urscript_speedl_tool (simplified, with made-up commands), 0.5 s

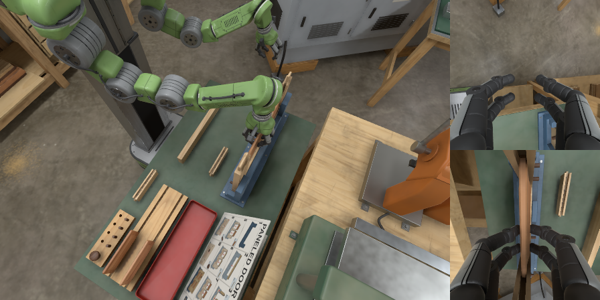R 129 756 398, 5 100 -6, -89 7 44, 9, tips 18 -12 145, 18 13 145, -18 12 146, -18 -12 145. L 225 802 886, 34 94 10, 82 -25 -51, 34, tips 19 25 146, 18 -25 146, -18 -26 147, -18 25 147. Base. Camera 972, 1 91 42, 100 -1 0

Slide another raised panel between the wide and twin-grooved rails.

right: speedl(in_tool([-0.002, 0.008, 0.116, 0.00, 0.00, 0.00]), a=5)
right: rq_move(255)
right: set_thumb([0.000, 0.000, 0.000])
right: set_index([0.000, 0.000, 0.000])
right: set_middle([0.000, 0.000, 0.000])
right: set_ring([0.000, 0.000, 0.000])
left: speedl(in_tool([0.000, 0.000, 0.000, 0.00, 0.00, 0.00]), a=5)
left: rq_move(186)
left: set_thumb([0.000, 0.000, 0.000])
left: set_index([0.000, 0.000, 0.000])
left: set_middle([0.000, 0.000, 0.000])
left: set_ring([0.000, 0.000, 0.000])
set_base([0.000, 0.000, 0.000])
